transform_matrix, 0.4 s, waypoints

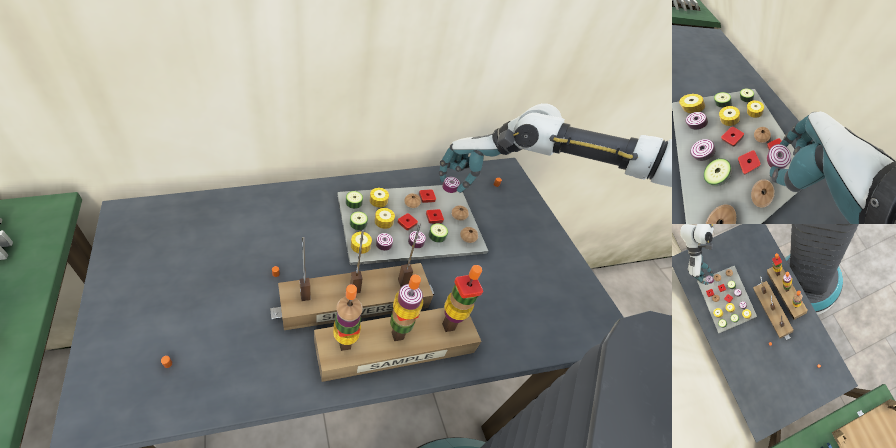R 423 -517 95, 9 33 -94, 97 -26 0, 19, tips 15 21 124, 15 68 126, 7 44 69, -10 40 61, -21 40 55. Base. Camera 327 265 791, 29 -58 -76, -87 -48 4
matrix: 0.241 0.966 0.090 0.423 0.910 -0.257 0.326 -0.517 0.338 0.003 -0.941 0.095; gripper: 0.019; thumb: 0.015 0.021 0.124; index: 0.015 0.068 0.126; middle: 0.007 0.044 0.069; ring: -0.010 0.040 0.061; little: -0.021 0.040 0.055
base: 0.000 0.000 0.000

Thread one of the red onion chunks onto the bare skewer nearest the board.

matrix: 0.063 0.998 0.024 0.421 0.936 -0.068 0.344 -0.438 0.345 0.001 -0.938 0.169; gripper: 0.005; thumb: 0.016 0.029 0.123; index: 0.015 0.061 0.124; middle: 0.007 0.044 0.066; ring: -0.010 0.041 0.058; little: -0.021 0.041 0.053
